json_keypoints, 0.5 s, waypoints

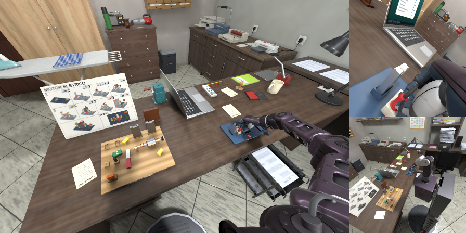R 481 -487 59, 12 15 -98, 90 40 17, 0, tips 14 32 104, 14 51 105, 6 38 52, -9 36 47, -18 35 43. Base. Head -13 46. Camera 127 -20 614, 68 -15 -72, -22 -98 0
{"arm": {"points": [466.2, -504.8, 176.4, 471.8, -490.7, 57.0, 489.8, -482.6, 60.4], "thumb": [13.7, 31.9, 104.0], "index": [13.6, 51.0, 105.3], "middle": [5.5, 38.0, 52.5], "ring": [-8.5, 36.3, 47.2], "little": [-18.4, 35.0, 42.8]}, "base": [0.0, 0.0, 0.000], "head": [-0.219, 0.799]}

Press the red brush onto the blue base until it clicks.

{"arm": {"points": [466.0, -504.7, 166.7, 471.6, -489.7, 47.3, 489.6, -481.6, 50.9], "thumb": [16.5, 58.5, 90.5], "index": [18.4, 22.8, 90.3], "middle": [5.5, 38.0, 52.3], "ring": [-8.6, 36.4, 47.1], "little": [-17.7, 35.5, 42.2]}, "base": [0.0, -0.1, 0.001]}
